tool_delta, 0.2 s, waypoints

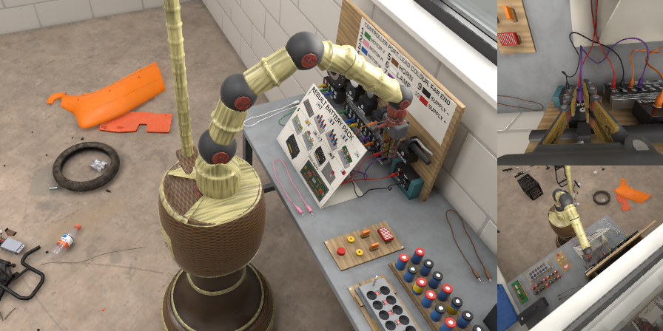R 539 1296 1308, 10 99 3, -35 0 94, 12. Base. Camera 1483, 1 72 69, 100 -1 0

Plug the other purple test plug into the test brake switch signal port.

R489506508499499497494 B500500500
